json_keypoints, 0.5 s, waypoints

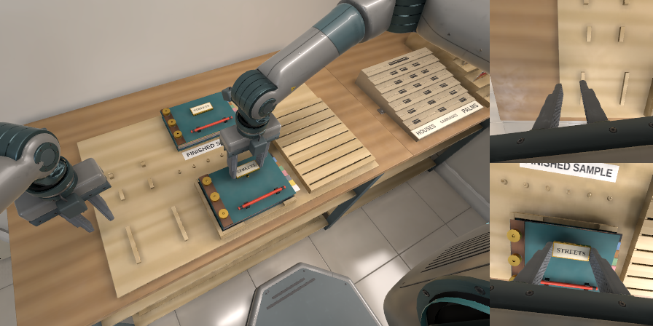R 497 99 87, 1 0 -100, -1 -100 0, 69. L 505 461 121, 0 0 -100, 15 -99 0, 33. Base. Camera 190 310 695, 45 -30 -84, -47 -88 6
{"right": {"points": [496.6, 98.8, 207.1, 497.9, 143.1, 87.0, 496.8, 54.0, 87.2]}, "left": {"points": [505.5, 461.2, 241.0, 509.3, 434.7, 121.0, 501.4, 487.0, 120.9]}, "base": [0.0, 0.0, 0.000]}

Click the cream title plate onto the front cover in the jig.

{"right": {"points": [484.5, 98.8, 199.7, 485.1, 138.9, 79.9, 484.2, 59.9, 79.5]}, "left": {"points": [505.3, 461.1, 241.1, 509.1, 434.7, 121.1, 501.2, 487.0, 121.0]}, "base": [0.1, 0.0, 0.000]}
